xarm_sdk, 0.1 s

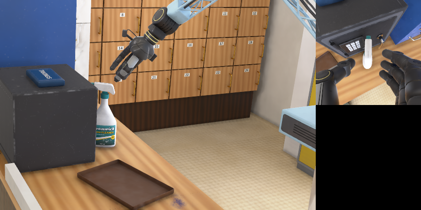R 794 523 313, 27 54 -80, 89 -46 0, 63, tips 0 -45 176, 30 41 178, 0 41 178, -30 41 178. Camera -1024 1377 888, 82 -47 -33, -47 -88 8
arm.set_servo_cartesian([793.5, 522.8, 313.1, -180.0, -36.9, 62.9])
arm.set_gripper_position(352)
arm.move_thumb(0.0, -45.0, 176.1)
arm.move_index(30.3, 41.3, 178.1)
arm.move_middle(0.0, 41.3, 178.1)
arm.move_ring(-30.3, 41.3, 178.1)

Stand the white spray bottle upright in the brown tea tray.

arm.set_servo_cartesian([799.1, 536.0, 299.8, -180.0, -37.0, 63.4])
arm.set_gripper_position(313)
arm.move_thumb(0.0, -44.0, 176.1)
arm.move_index(30.3, 40.3, 178.1)
arm.move_middle(0.0, 40.4, 178.1)
arm.move_ring(-30.3, 40.4, 178.1)
